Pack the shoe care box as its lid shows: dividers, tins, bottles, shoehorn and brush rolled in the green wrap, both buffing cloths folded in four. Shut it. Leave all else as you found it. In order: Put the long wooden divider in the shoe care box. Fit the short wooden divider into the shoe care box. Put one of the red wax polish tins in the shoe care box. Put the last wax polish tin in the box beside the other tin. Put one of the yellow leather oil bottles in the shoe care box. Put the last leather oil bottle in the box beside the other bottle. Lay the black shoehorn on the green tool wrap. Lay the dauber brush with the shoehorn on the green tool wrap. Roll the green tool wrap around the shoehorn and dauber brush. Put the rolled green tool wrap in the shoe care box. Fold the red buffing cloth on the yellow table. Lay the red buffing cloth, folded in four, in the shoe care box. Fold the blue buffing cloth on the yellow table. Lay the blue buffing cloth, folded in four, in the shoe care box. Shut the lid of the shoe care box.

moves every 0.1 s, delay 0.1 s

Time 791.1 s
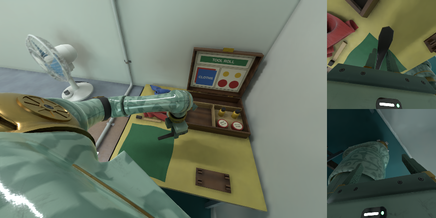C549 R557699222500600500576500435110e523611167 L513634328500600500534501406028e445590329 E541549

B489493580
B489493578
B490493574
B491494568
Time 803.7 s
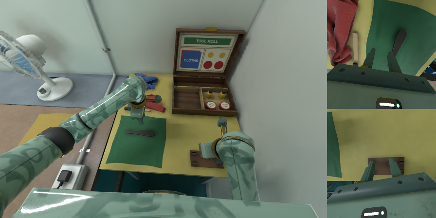C555 R544635294496594533599500513040e559614212 L473638332500600500494500400036e420593283 E503554

hold
R499499503498496499500 L500500504
R497499507496492499496 L500500510
R495498510495489498500 L499499515
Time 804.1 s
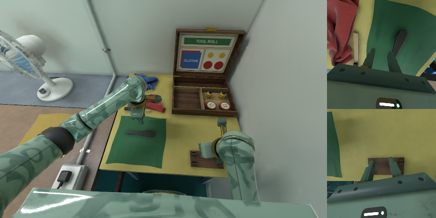C555 R544635295496595532599499515040e558614213 L473638333500600500494500400036e420593284 E503554

R494498510494487497493e493503526 L499499517500500500497
R494498511493486498500e497502530 L499500518
R496498511494486498500e501501529 L500500517
R497499508496491498500e516501521 L500500510
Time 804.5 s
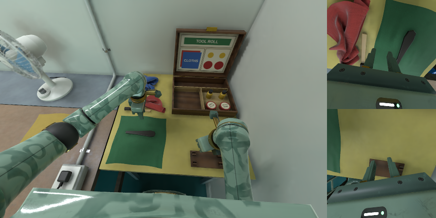C555 R542634299494597523594498533033e555615224 L472638339499600499494499400033e423591287 E503554

R499499503e534501515 L499499504501499500500
R500499500500500500500e546499513
Re550495515
Re551490518
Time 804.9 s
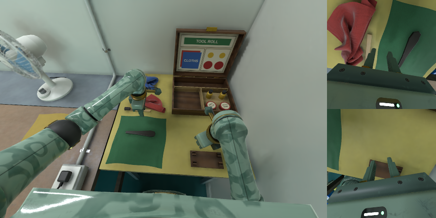C555 R541634302494598520591497541033e567615232 L472638342500600500495500400033e425590288 E503554

Re551486521
Re549482523
Re545479525
R500500500
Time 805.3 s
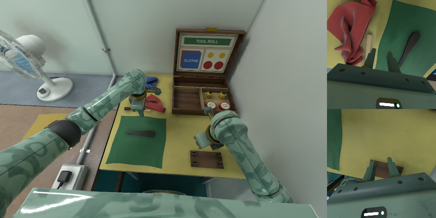C555 R541634301495598520591497541033e584612239 L472638342500600500495500400033e425591288 E503554

hold
R500500499500500500500
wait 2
L502500500
L507500500500501500500 B500502503
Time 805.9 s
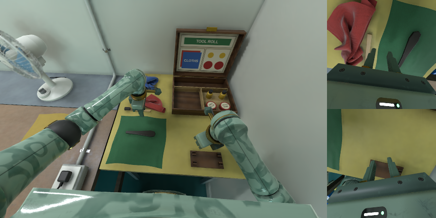C555 R541634301494598519591498541033e584612239 L472638342500600500495500400033e425591288 E503554

L513499500500502500500 B501505508
L518499500500503500500 B502507513
L522500500500503500500 B502509517
L526500499500503500500 B501510519
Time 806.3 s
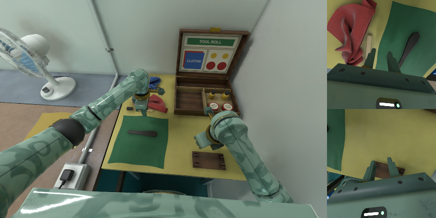C555 R540634301494598519591498541033e583612239 L477638342500600500493500400033e428590289 E503554

L526499499500504500500 B501510519
L524499499501504500500 B502509517
L520500499501503500500 B502508514
L514500499 B501505511
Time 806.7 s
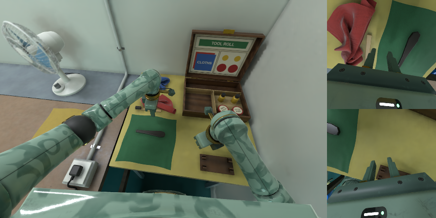C555 R540634301494598519591497541033e584612239 L488638342499600500487500401033e437589291 E503554

L507499499 B501503506
hold
hold
hold
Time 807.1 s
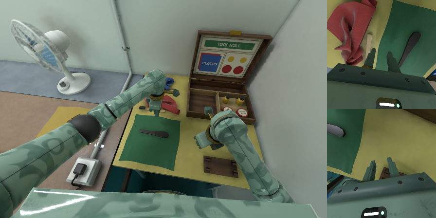C555 R540634301494598519591498541033e583612239 L492638342499600500486500401033e440589292 E503554

L500499499
hold
hold
R495501508501496501503 L500500505
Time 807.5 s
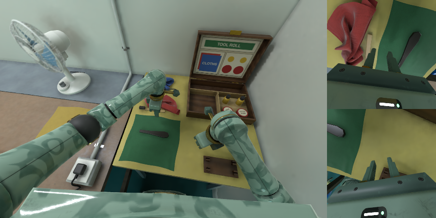C555 R540634301494598519591498541033e583612239 L492638342499600500486500401033e440589291 E503554

R491503517502492502497 L501500511500500500497
R487504525503488503500 L502500516
R486504528503485504500 L502501517500500499500
R490503524501484502500 L501501514
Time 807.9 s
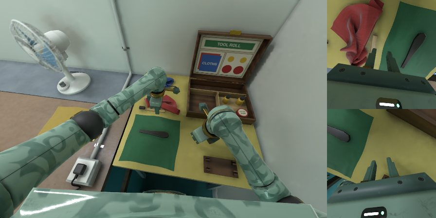C555 R536636309488597521585499552030e583611243 L492639347499600500486500401030e442586293 E503554

R496502519499483499500 L501502509
R499502516497483498500 L500503507
R500502515497484497500 L500504505
R500501514497484497500 L500504505
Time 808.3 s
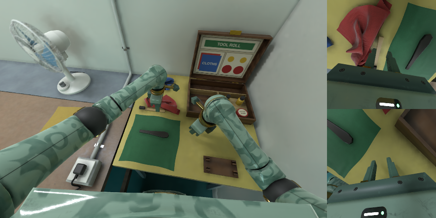C555 R534637317485598515570500571030e583608253 L492640351500600500486500401030e446584295 E503554

R501501514498484497500 L500505504
R501501515498484496500e494494518 L500506502
R500501515498484496500e492493518 L500507501
R500501514498484495500e493492519 L500508500
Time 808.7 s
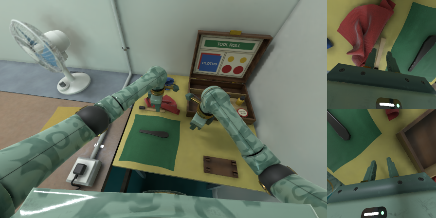C555 R534638324488599508551500586030e582605262 L492642353500600500486500401030e447583296 E503554

R501501513498485495500e494492518 L500508500
R501501511498488496500e494494514 L500506499
R501500507499491498500 L500504500
R501500503
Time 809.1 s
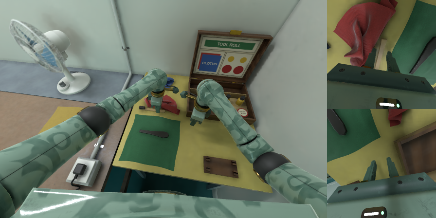C555 R535639329493600502533500595030e579602269 L492645353500600500486500401030e448583295 E503554

hold
R500499500500500500500
hold
hold
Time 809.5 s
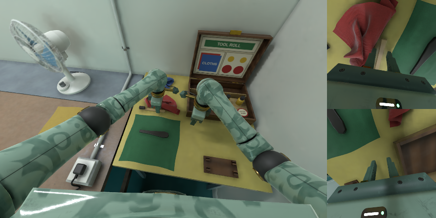C555 R535639329493600502530500595030e578601270 L492646353500600500486500401030e448583295 E503554

L500501499
L500503499500500500497
L500504499
L500504500
L500504500
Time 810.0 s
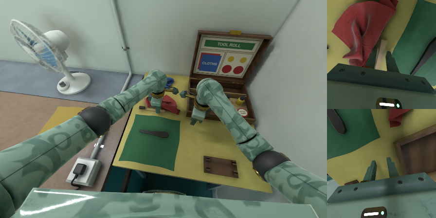C555 R535639329493600502530500595030e578601270 L492647353500600500486500401027e449583295 E503554

L500504499
L500503499
L500503500
L500502500
